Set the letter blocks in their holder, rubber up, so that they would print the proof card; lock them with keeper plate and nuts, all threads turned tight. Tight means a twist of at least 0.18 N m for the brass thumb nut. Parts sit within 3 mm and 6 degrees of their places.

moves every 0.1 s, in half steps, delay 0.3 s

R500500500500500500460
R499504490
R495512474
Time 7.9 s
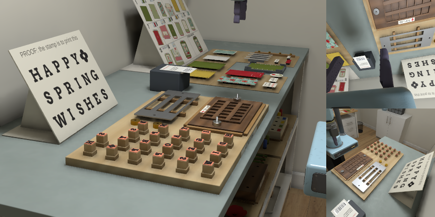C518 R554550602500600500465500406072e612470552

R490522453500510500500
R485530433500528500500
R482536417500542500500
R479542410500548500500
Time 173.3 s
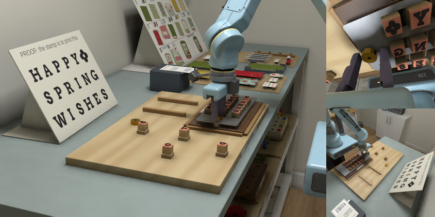C518 R539606552500600499540500592035e584493582

R496498489500500500485
R497498491
hold
hold
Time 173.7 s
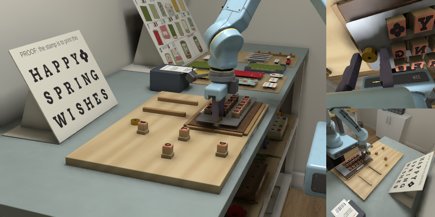C518 R539606551500600499539501592030e583493581

R500500500500508500500
R505500496500546500495e494474451
R507500495500586500500e491462427
R508500493502604499500
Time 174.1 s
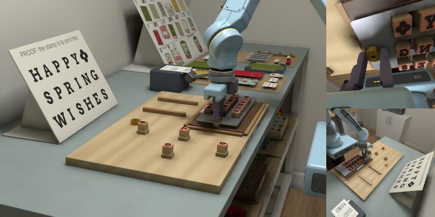C518 R539606550501600499539501592023e583493581

R507500491502608499500
R505500490500610500500
R502500489500610500500
R500500487501614497500
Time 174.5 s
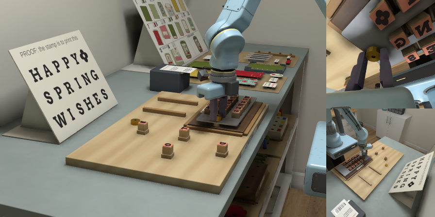C518 R540606549500600499591500542023e581486568

R498500488501616497500
R496500489499618498500
R494500489499618498500
R493500492501618497500
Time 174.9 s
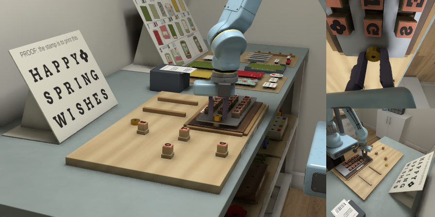C518 R540606546500600499595500469023e579484558

R492500494501618497500
R490500497499616498500
R489500500499618498500
R490500501499618498500
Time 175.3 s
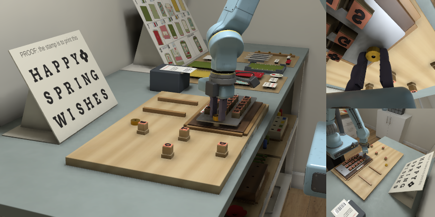C518 R538606545500600499535499406023e577483549

R491500503499618498500
R492502507499618498500
R494502508499618498500
R495502510499618498500
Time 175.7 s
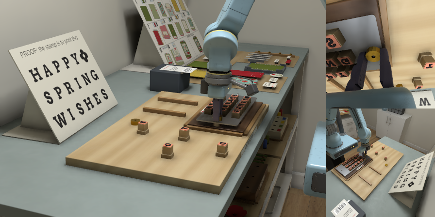C518 R536606545500600499449499414023e575483541

R498502511499616498500
R501502510499616498500
R503502509499616498500
R505502509499618498500
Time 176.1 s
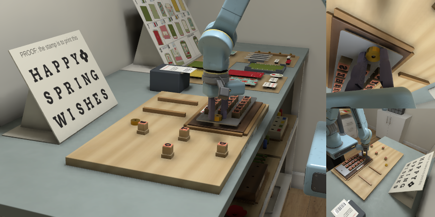C518 R535606547500600499401500488023e573484534

R507502508499618498500
R506502506501592497512
R503502503500542500500
R500502500500510500500
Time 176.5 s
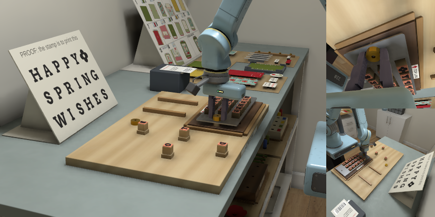C518 R536606550500600499428501569023e571485526

hold
R498500501500484500500
R496500499500458500500
R491498499500432500500
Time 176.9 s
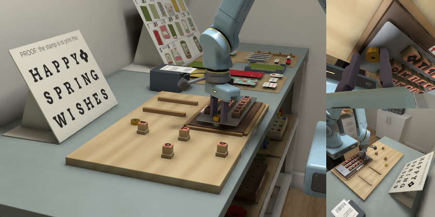C518 R536606550500600499453501588035e570486524

R487500494500406500500
R488500489500392500500
R493500486498390501500
R499498484498388501500
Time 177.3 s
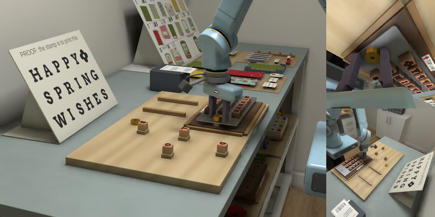C518 R534606550500600499416501555035e571485528

R503500484501386502500
R505500483501388502500
R507500485500388500500
R511500490500390500500
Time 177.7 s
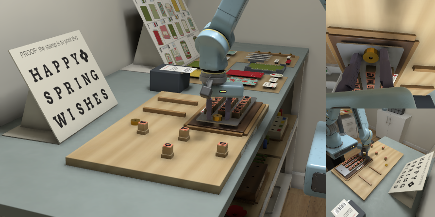C518 R534606547500600499401500484035e572484535

R514500491500386500500
R514500493500388500500
R516500497498388501500
R517500500498388501500
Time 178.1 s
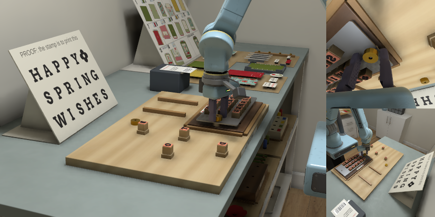C518 R536606544500600499448500415035e575483541

R517500505501390502500
R515500505501388502500
R512500511500388500500
R511500513500386500500e514506552
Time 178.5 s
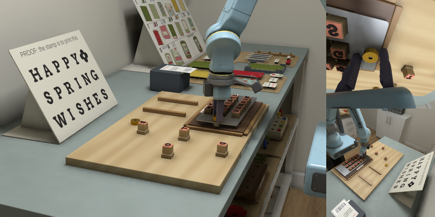C518 R539606543500600499531499405035e577483549

R507500514500388500500e515508554
R505500515498388501500e511510549
R501500516498386501500e510510547
R497500516500390500500e508514548
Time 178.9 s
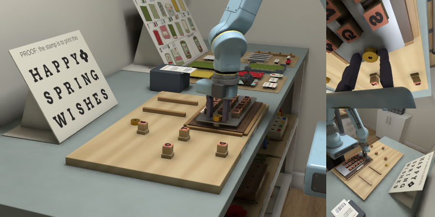C518 R541606546500600499592500461035e580484559

R493500515500392500500
R492500513498394501500
R491500510498398501500
R490502508500410500500
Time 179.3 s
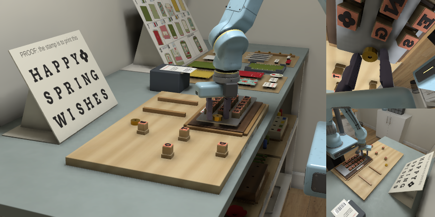C518 R541606549500600499590500544035e582487569

R493502505500448500500
hold
hold
R499500496500500500496
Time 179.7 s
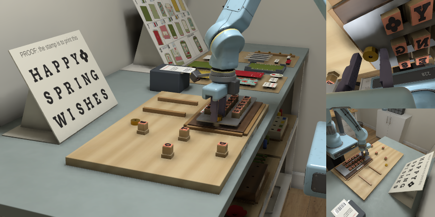C518 R539606551500600499540500591035e582490577

R495498493500500500485
hold
R499500498
hold
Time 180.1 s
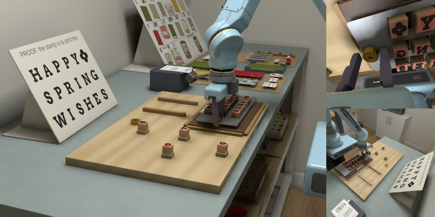C518 R539606550500600499538501592025e582490576

R502500499500508500494
R505500496500546500500
R509500495500586500500
R507500491500604500500
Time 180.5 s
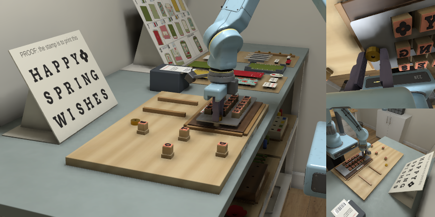C518 R539606550500600499539501592024e582490576

R507500491502606499500
R505500490501608497500
R502500489499612498500
R500500489500612500500
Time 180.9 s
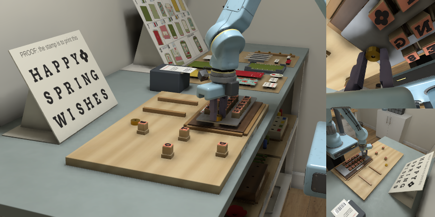C518 R540606549500600499586501551024e581486568

R498500488502616499500
R496500489501618497500
R495500491499618498500
R493500492499618498500
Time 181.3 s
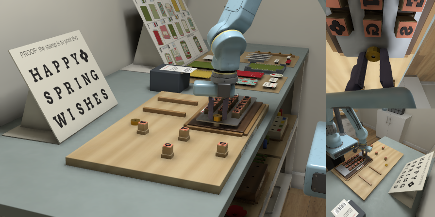C518 R540606546500600499595500469023e579484558

R492500494499616498500
R490500497499618498500
R489500500499620498500
R490502501499618498500
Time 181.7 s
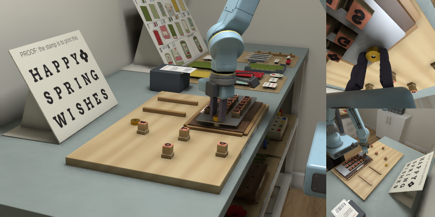C518 R538606545500600499536499407023e577483549

R491502505499618498500
R492502507499618498500
R494502508499618498500
R497502510499618498500
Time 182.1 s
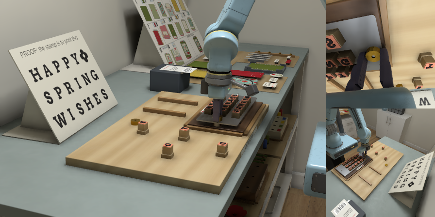C518 R536606545499600499449499414023e575483541

R498502511499616498500
R501502510499618498500
R504502511499616498500
R506502511499618498500
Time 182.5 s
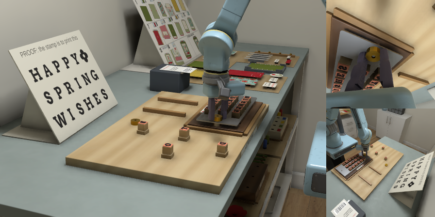C518 R535606547500600499401499487023e573484534

R507502508499616498500
R506502506499588498511
R503502503500542500500
hold
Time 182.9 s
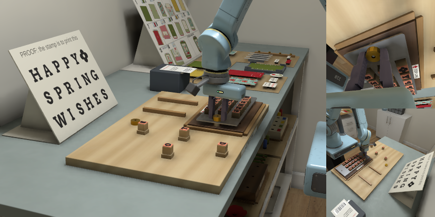C518 R536606550500600499437501577023e571486526

hold
R498500501500484500500
R494500500500460500500
R490500497500432500500
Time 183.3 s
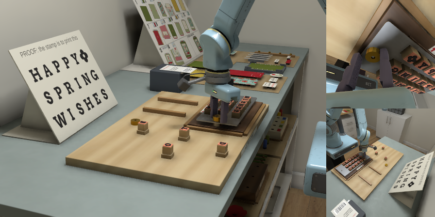C518 R536607550500600499452501588034e570486524

R489500493500406500500
R490498491500392500500
R491498486500386500500
R496500482500386500500
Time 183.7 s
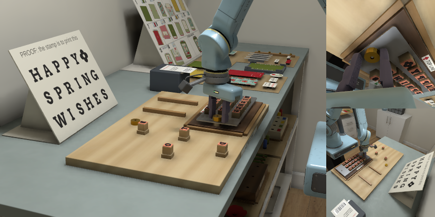C518 R535607550500600499417501556034e571486528

R502500482500388500500e511494537
R505500485498390501500e511494538
R508500487498388501500e511496532
R511500488500388500500e510496528
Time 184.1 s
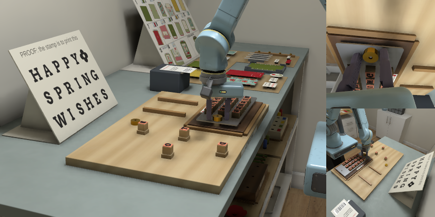C518 R534606547501600499401500483034e572484536

R514500491501390502500
R514500493501390502500
R516500497500388500500
R517500500500388500500
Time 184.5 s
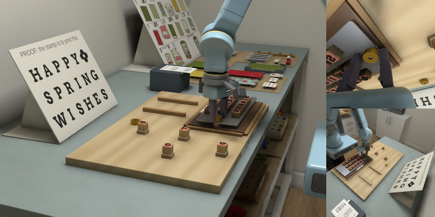C518 R536606544500600499457499410034e575483542

R517500505500388500500
R515500505500388500500
R514500510498388501500
R511500513498386501500
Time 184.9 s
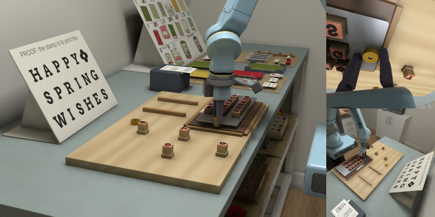C518 R539606544500600499531499405034e577483550

R507500514500388500500
R503500516500390500500
R501500516498388501500
R497500516498388501500
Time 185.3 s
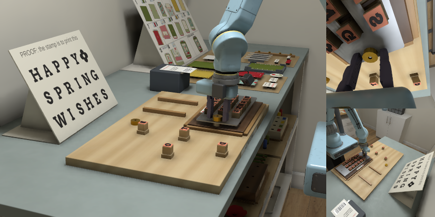C518 R542606546500600499592499461034e580484559

R493500515500390500500
R492500513501394502500
R491502510498396501500
R490502508498410501500
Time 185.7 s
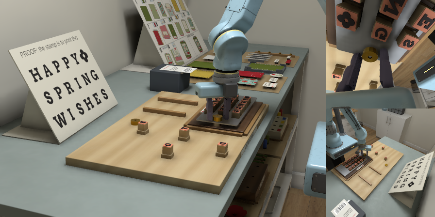C518 R541606550501600499585500552034e582487569

R493500505500450500500
hold
hold
hold
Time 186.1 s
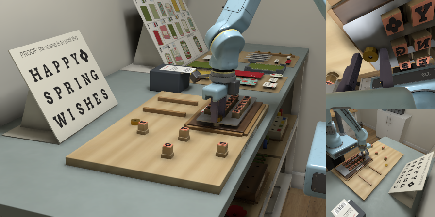C518 R539606551500600499540501592034e582490577

R499500496500500500497
R497500491500500500486
hold
hold
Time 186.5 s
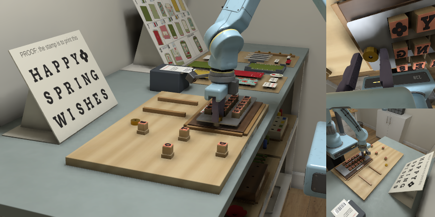C518 R539606551500600499538501592034e582490576

hold
R499500498500508500494
R503500497500546500500
R506500494500584500500
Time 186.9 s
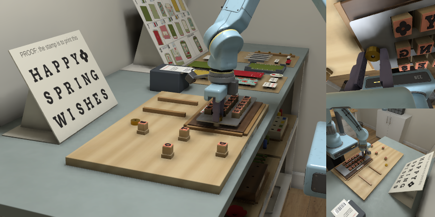C518 R539606550500600499538500592024e582490576

R507500491500602500500
R506500492500608500500
R505500490500610500500
R502500489501612497500
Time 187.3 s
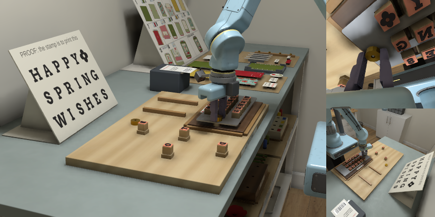C518 R540606549500600499580501560024e581487570

R500500489501614497500
R498500488502616499500
R496500489500616500500
R494500489499618498500
